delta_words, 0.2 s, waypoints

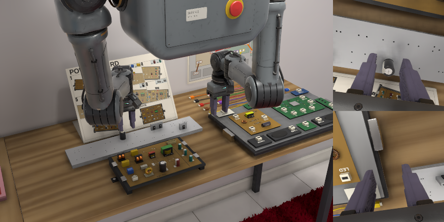R 192 747 1343, 0 100 0, -90 0 -45, 42. L -169 763 1265, 0 100 0, -89 0 -45, 37. Base. Camera 840, -1 49 87, 100 2 0

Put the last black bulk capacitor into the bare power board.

R right 0 tipaway 0 L left 19 down 9 away 26 tipaway 0 B500500500
